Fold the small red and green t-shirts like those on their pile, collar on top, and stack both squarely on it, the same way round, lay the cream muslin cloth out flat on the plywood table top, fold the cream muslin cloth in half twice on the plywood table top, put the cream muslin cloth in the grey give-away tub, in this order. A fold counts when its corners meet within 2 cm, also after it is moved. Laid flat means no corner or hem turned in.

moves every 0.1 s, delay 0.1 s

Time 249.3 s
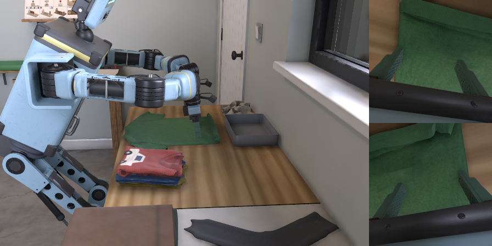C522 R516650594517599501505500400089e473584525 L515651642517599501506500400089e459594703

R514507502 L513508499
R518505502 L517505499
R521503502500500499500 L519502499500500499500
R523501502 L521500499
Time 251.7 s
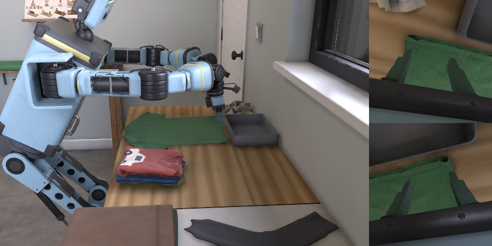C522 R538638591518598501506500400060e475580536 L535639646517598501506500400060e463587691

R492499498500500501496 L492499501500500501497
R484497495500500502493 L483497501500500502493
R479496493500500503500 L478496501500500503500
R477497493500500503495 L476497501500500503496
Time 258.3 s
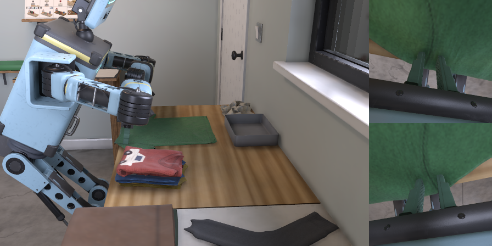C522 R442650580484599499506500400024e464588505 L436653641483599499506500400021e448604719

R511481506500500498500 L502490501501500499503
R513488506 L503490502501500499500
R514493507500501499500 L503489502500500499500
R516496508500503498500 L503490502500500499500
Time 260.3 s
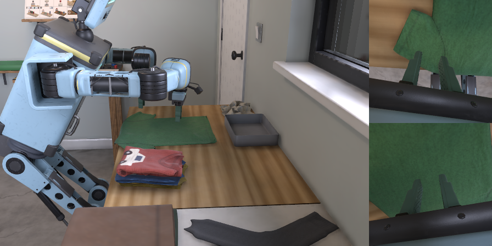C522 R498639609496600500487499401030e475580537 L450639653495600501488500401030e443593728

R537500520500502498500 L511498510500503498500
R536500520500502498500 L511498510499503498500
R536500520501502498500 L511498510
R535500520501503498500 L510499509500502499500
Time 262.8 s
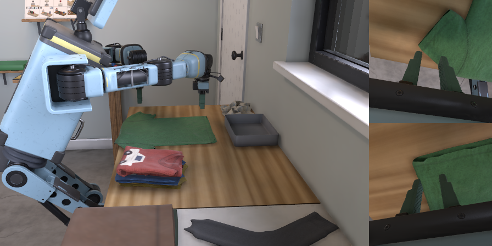C522 R521639650500600500507500400030e477582587 L445638666500600500507500400030e404590731

hold
hold
hold
hold
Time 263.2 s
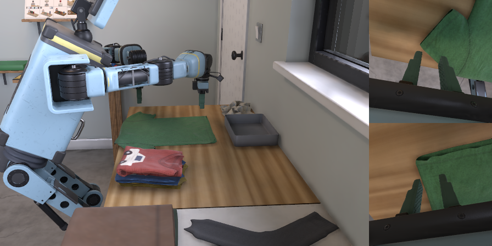C522 R521639650500600500507500400030e477582587 L445638667500600500507500400030e405590732

hold
R501506500 L500506499
R501512500 L501512498
R501516500 L501517498
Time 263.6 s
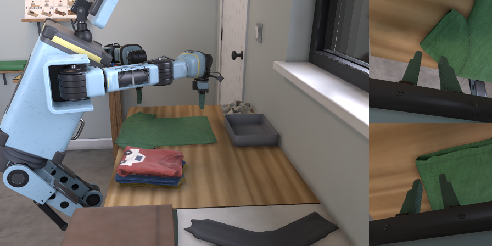C522 R521640650500600500507500400030e477583588 L445640666500600500506500400030e405591731

R502517500 L501519498
R502519500500501500500 L501520497
R502519500 L502520497
R501516500 L501517498
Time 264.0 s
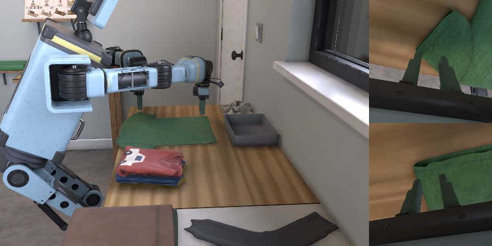C522 R522648650500600500506500400030e474587590 L445648665500600500506500400030e405596730

R501513499 L501514498
R501508500 L501508498
L500503499
hold
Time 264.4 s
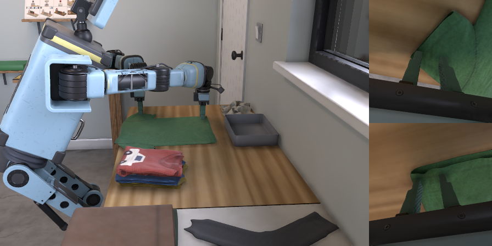C522 R523653650500600500506500400030e473589592 L446653664500600500506500400030e406598730

hold
hold
R500503499 L500503500
R500506500 L500507500
R500507500 L500507500
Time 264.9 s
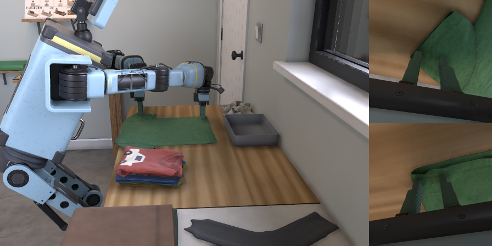C522 R523653650500600500506500400030e472590592 L446654664500600500506500400030e405599730

R500505500 L500504500
hold
hold
R500504500
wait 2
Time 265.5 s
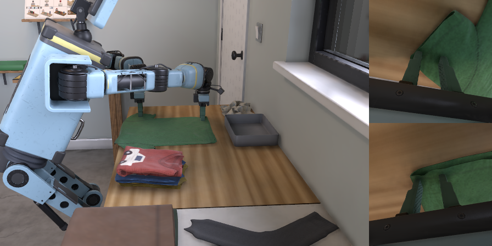C522 R523654650500600500506500400030e472590593 L446655664500600500506500400029e405599730

R500503500500500500497 L500502500500500500497
R500503499 L500502499
R500503498500500500492 L500503499500500500496
R500503498 L500502498
R500504498500500500497 L500502498500500501496
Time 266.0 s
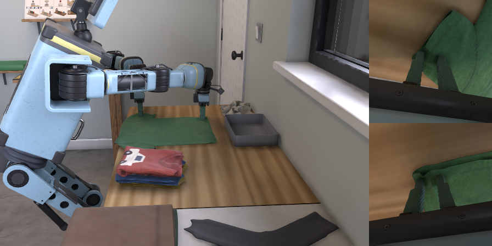C522 R523654650500600500506500400022e474590590 L446655664501600500507500400023e405599729

R500503497 L501503497
R500503497500500501496 L501502497500500500496
R500504497
R500504497500500500496 L500503498499500500496
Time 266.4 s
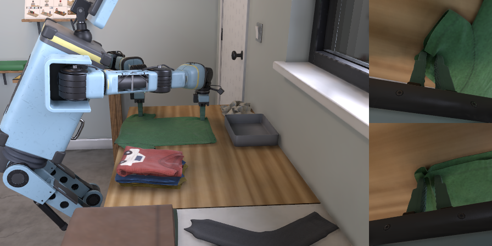C522 R523654649500600500506500400015e476590588 L446655663500600501506501400015e406599729

R501503497 L500503497
R501504497500500500497 L500502497500500501497
R500504497 L500502497
R500503497499500501497 L500503498500501500497
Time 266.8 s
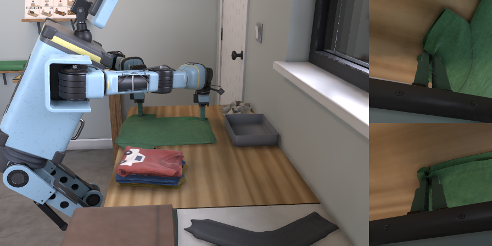C522 R523654648501600501506501400007e478590585 L446655662500600500507500400007e407600728

R500504497 L500503498
R500504498 L500502498
R500504498500500500500
hold
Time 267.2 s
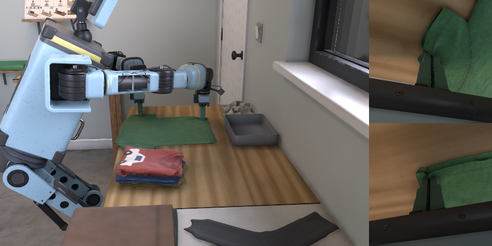C522 R523654647500600500506500400003e478590585 L446655661500600500506500400002e408600728

hold
L500503500
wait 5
L500502499
hold
hold
L500503500
R500503499
hold
R500504499 L500502500
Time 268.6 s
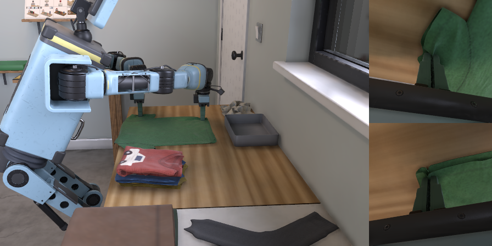C522 R523654647500600500506500400003e478590585 L446655661500600500506500400002e408600728

hold
hold
L500503500
hold
hold
hold
hold
L500502500
hold
hold
L500503500
hold
hold
hold
hold
hold
L500502500
hold
L500503500
hold
hold
hold
hold
hold
L500502500
hold
L500503500
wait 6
L500502500
hold
L500503500
hold
hold
hold
R500502499501500501500 L500496499501500501500
R500499498502500501500 L500490498502499501500
R501497498503501500500 L501485497502499500500
R501495498504501500500 L501483496502500500500
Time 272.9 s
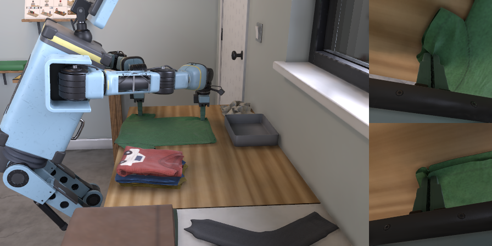C522 R523653647500600502506502400003e480590581 L446652661500600502507502400002e410598727

R500493498504500501500 L500482495503500501500
R500493498505500501500 L501482494504500501500
R500493497505500500500 L501482491504500500500
R500493495505500500500 L501482488504500500500e519483490
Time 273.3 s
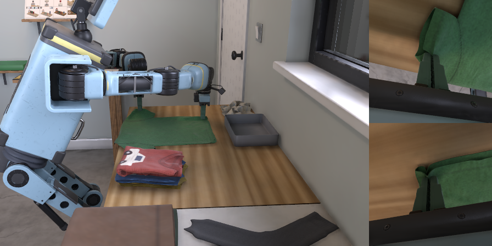C522 R523651646499600509505509401002e484589574 L446644658499600507507507400002e416595724

R500493495505500501500 L500483485504500501500e522475488
R501493494506500501500 L501483483504500501500e523472485
R501494493506500501500 L502484481504500500500e523473482
R501494492506500500500 L502485478504500500500e524472477
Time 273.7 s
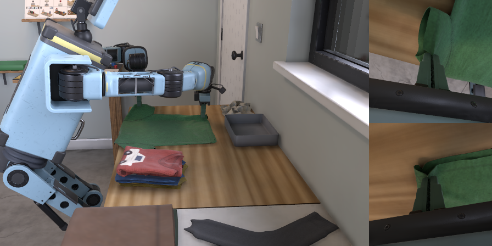C522 R523648644499599517506517402002e488588565 L447637651499599512507512401002e426583717

R500496492506500500500 L501488476504500501500e524472473
R500496491507500501500 L501490474504500501500e523477472
R500497491507500501500 L502492473504500500500e522479469
R501498490506500501500 L502494472504500500500e521481465
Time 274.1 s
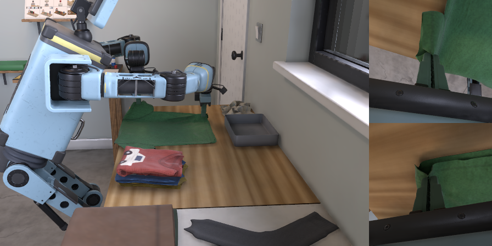C522 R523646640498596526505526404002e491589555 L447632641498598518506519402002e436573705

R501498490506500501500 L502498472504500500500e519487466
R501499490507500500500 L502501472504500501500
R500501491507500500500 L502504473504500501500
R500502491506500501500 L502506473504501500500e514493464
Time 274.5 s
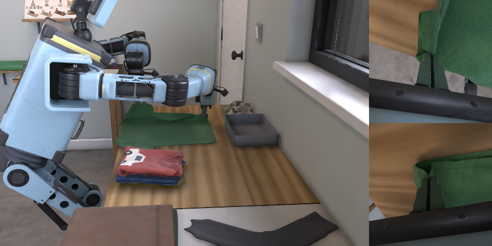C522 R523645636498593535505536407002e492591546 L448631629497597525506525403002e444570690

R501502492506500501500 L502508475504500500500e512488464
R501502491506500500500 L501510477504500500500e509493467
R501502493506500500500 L501511480504500500500
R500505494506500501500 L501513482504500500500
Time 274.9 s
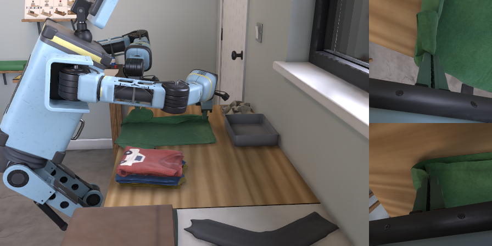C522 R524646632498590544505544410002e492594538 L449635618497595531506531405002e448567675

R500505495506500501500 L501515485503500500500
R500505495505500500500 L501516487503500500500
R500505496505500500500 L501515490503500500500
R500505498505500500500 L501515492503500500500
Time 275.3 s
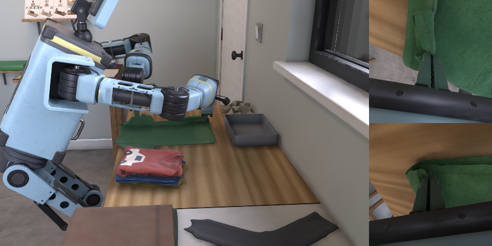C522 R524648630497586551505551414002e491598532 L449641612497593536506536407002e450571666

R501505498504500500500 L500514494503500500500
R500504499504500501500 L500514496503500500500
R500504499504500501500 L500513497503500500500
R500504499504500500500 L500512498
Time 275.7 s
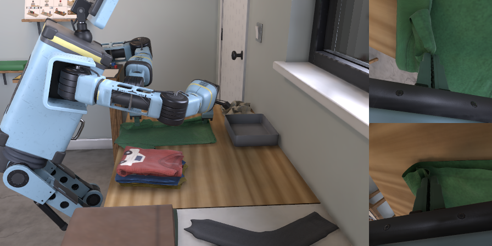C522 R524650629496583556504556418002e490600530 L449648610497591540506541409002e451575660

L500507499501500500500
hold
hold
hold
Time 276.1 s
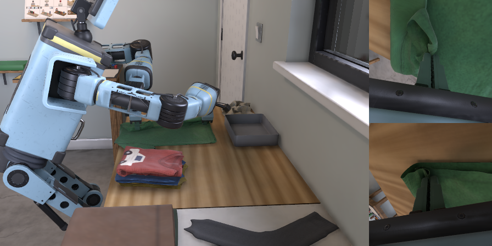C522 R524651629497581558505559419002e490601529 L449650609497591542506542409002e451576659

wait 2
R500501500500500500504 L500500500500500500505
R500502499500500500507 L501501499500500500507
L501501498
R500502498500500500505 L500501498500500501506
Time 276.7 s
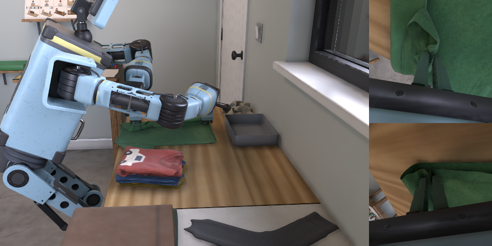C522 R524651629497581558505558419009e490601529 L450650609497591542506542409008e451576659

R500501498 L500501498
R500501497500500500506 L500501497500500500506
R500501497 L500500497
R501502495499500500503 L500500497e500506499
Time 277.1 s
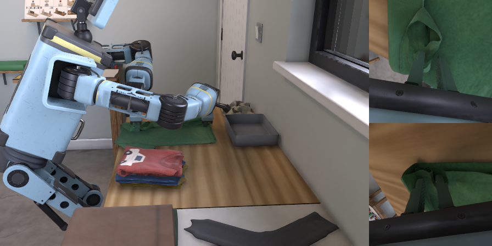C522 R524651628497581559505559419019e489602528 L449651608497591542506542409020e451576658

R501500494497500500500 L501498496499500500500e500505501
R501498493495500500500 L501496495497500500503e500501502
R501493492494500500500 L501491494496500499500
R501487492493500500500 L500486494495500499500
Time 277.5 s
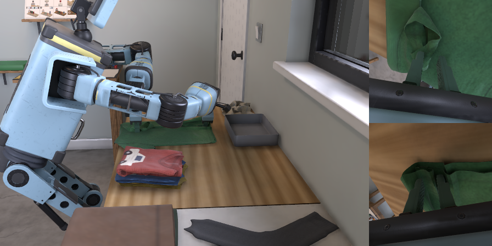C522 R524651625497584555505555416023e490599527 L450649606497592539506540408023e451577659

R500486494492500499500 L500485495495500500500
R500487497491500499500 L500487498495500500500
R500490501489500499500 L500489502494500499500
R500491506488500499500 L501491506493500499497
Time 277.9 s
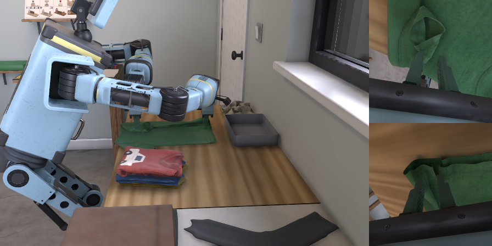C522 R524645623498590544505544410023e492593531 L450643604497595532506532406023e451574663

R499493511489500500500 L501492510492500500500
R499494514490500500497 L500494514492500500500
R499495517490500499497 L500495516493500500500
R498494518490500499500 L500495517494500500500
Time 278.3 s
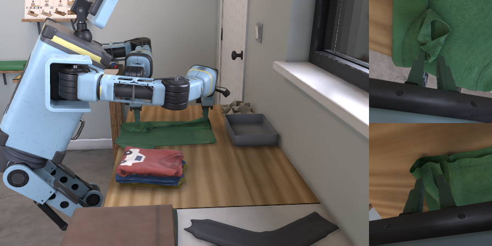C522 R524642628498596529505529404020e492587544 L450640609498598521506521402020e449574675

R498495518491500499500 L500495517495500499500
R499496516493500499500 L500496515496500499500
R499498510 L500498509498500500500
R500500503499500500500
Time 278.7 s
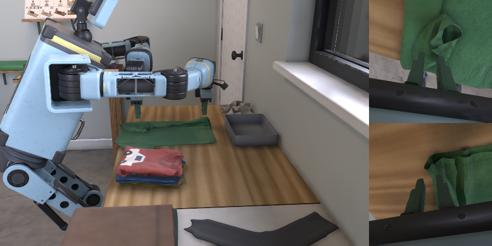C522 R523640635499599517505517402020e491584557 L450638616499599514506514401020e446574685

hold
L501500500500500500500
R500500501500500500496 L500501501500500500496
R500501504 L500503505
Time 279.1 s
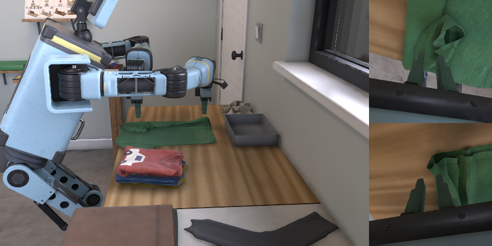C522 R523640635499599517505517402020e491585557 L450638616499599514506514401020e446574685

R500502507501500500496 L500504509502500500491
R501504507 L501505512
R501504507501500500497 L501506511502500500497
R501504506502500500500 L501507510503500501500
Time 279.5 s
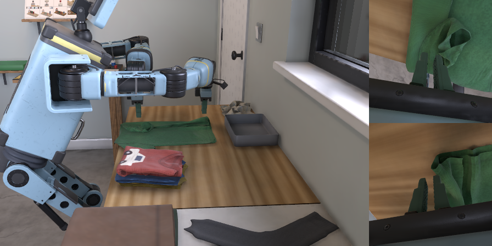C522 R524641638499598518505518402007e490585560 L450640620499599516506516401007e445574688

R501504505 L500507509
L500505505501500500500e499508504
Le500515501
Le500519501
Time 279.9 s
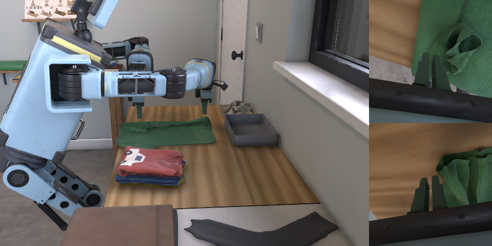C522 R524643640499598519505519402007e490586560 L450643623498598518506518402007e445578689

R500501500500500500493 L501501501501500500493
R500504501501500500500 L501505502502500500500
R500506500502500500500 L501509502503500500500
R501508497502500500500 L500512500503500500500
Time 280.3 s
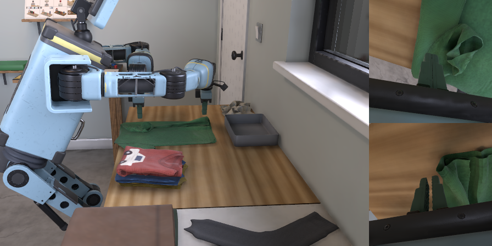C522 R524644640499598520505520402007e490587560 L451644624498598520506520402000e445582688

R501509493502500500500 L501513498502500500500
R501510490503500501500 L501513497502500500500
R501509489 L501512496502500500500
R501508489502500500500 L501509494502500500500
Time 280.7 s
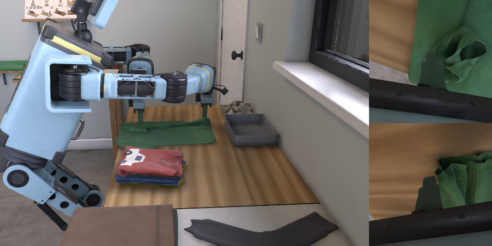C522 R524647637498597524505524403000e491590554 L451649623498597524506524403000e446585685

R501506489 L502505492
R501505489501500500500 L502502488501500500500
R501504490 L501501484
R500503490 L501501481
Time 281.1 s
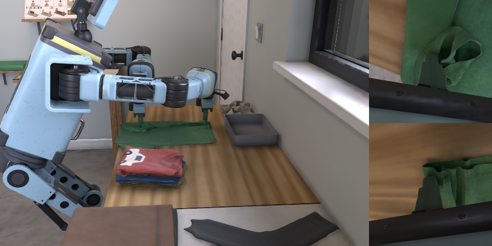C522 R525650632499597525505525403000e491592549 L452651618498597526506526404000e448586679

R501503489 L501501480
R501503489 L501501479
R501502488 L501501480
R500501487 L501501482
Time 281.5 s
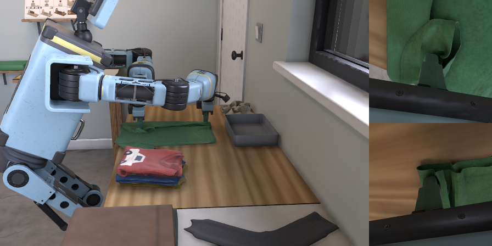C522 R525651627498597525505525403000e492592544 L452652610498597526506526404000e450587670

R501501487 L500500483
R501500486e501496487 L500500483
R501500485 L500501483
R501500485 L501501484
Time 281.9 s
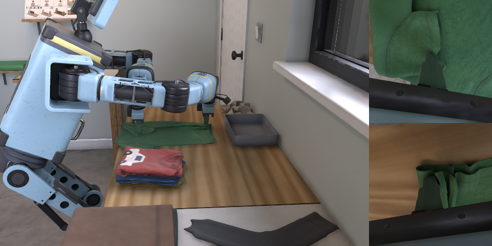C522 R525651621499597525505525403000e492591538 L452652602498597526506526404000e450587663

R501501486 L501501485
R501500487 L500500486
R501500487 L500500487
R501500487 L500500488
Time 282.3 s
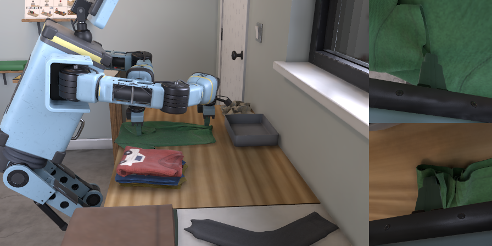C522 R526652615498597525505525403000e492591532 L452652596498597526506526404000e451588657

R501500489499500500510 L500500489499500500510
R501499490498500500507 L501499491498500500507
R501496491497500500500 L501497492497500500508e499506499
R500493491496500500500 L501494492496500500500
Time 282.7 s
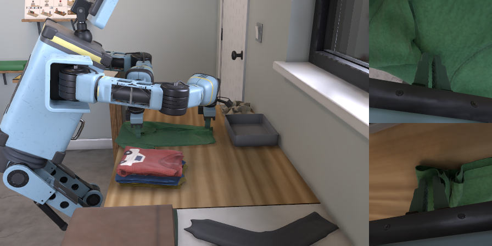C522 R526651610498597524505524403004e492590529 L453652591498597524506524403004e450589654

R500491491496500500505 L501491493496500500500
R501490492496500500500 L500490494496500499500
R501489493497500500500 L500489494497500499503
R500488494497500499500 L500489495497500500500
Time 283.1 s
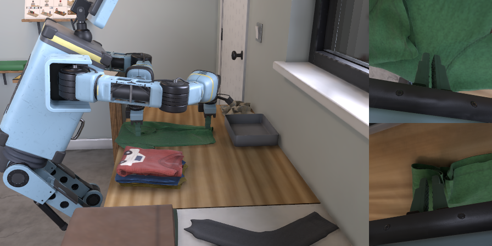C522 R526647607498598518505518402008e492587529 L453648588499598518506518402008e450588655

R501488494497500499500 L501488495497500500500
R501489495497500500500 L501489496497500500500
R500492496 L500491498498500500500
R500495498499500500505
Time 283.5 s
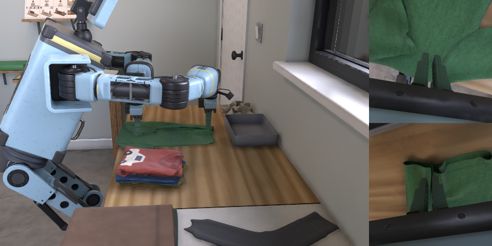C522 R526642605499599514505514401008e492585528 L453643586499599514506514401008e451587656

hold
R500500500500500500497
hold
hold
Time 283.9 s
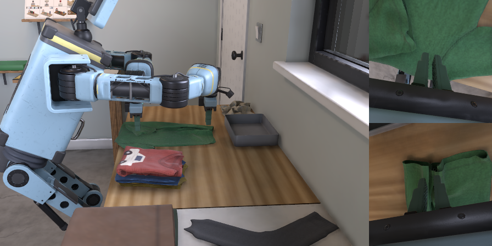C522 R526642604499599514505514401010e492584528 L453643586499599514506514401008e451586656

hold
R500501505498500500500
R501501510497500500500
R501502514496500500503 L500500500
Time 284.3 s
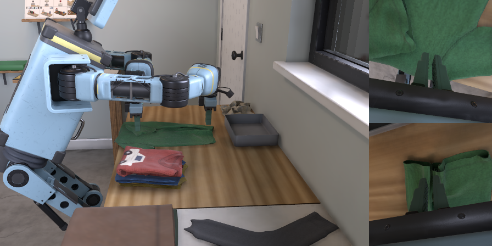C522 R526642606499599512505512401010e492584531 L453643586499599514506514401008e451586656

R501503513496500500490
R501504512496500499500
R501505511496500499500
R501507510496500500500
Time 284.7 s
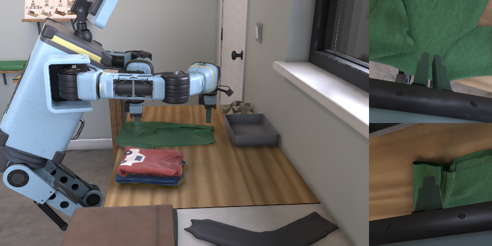C522 R527643612500600505505505400000e493584540 L453643586499599514506514401008e451586656

R501510509497500500500
R501513507497500500500
R500515505
R500514503498500499500
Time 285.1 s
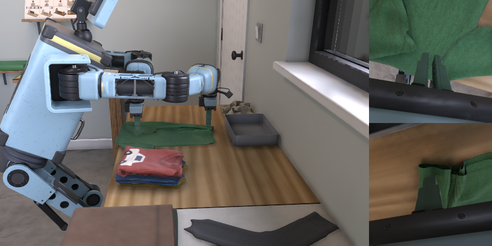C522 R527649615499600501505501400000e492586546 L453643586499599514506514401008e451586656

R500512502
R500507501499500500500
hold
hold
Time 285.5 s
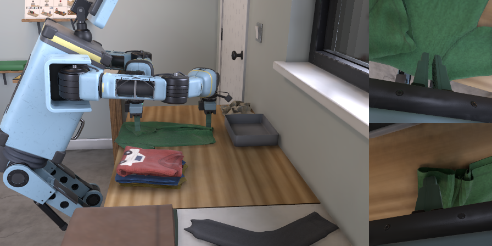C522 R527652615500600499505499400000e492588548 L453643586499599514506514401008e451586656

hold
R500502501
R500504501
R500504500
R500503500
hold
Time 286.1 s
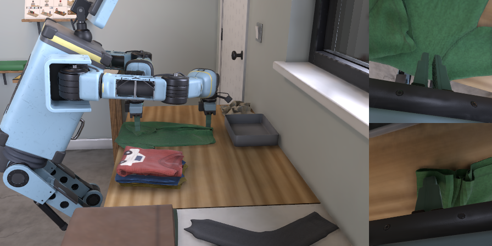C522 R527653615500600499505499400000e492588548 L453643586499599514506514401008e451586656

R500502500
hold
hold
R500501503
R499501507
